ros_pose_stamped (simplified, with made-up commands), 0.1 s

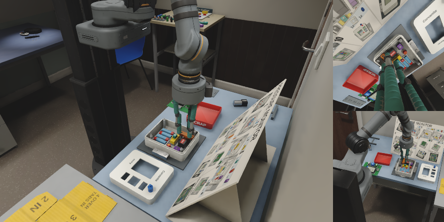R 537 -192 68, -1 -1 -100, -1 -100 1, 31. Base. Camera 796 -723 588, -43 68 -60, 85 53 -1
pose: {position: {x: 0.5372, y: -0.1921, z: 0.0683}, orientation: {x: 1.000, y: -0.005, z: -0.003, w: 0.004}}
gripper: {position: 0.0310}
base: {forward: 0.0000, left: 0.0000, turn_left: 0.000}

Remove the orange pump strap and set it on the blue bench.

pose: {position: {x: 0.5372, y: -0.1921, z: 0.0634}, orientation: {x: 1.000, y: -0.005, z: -0.003, w: 0.004}}
base: {forward: 0.0000, left: 0.0002, turn_left: 0.000}
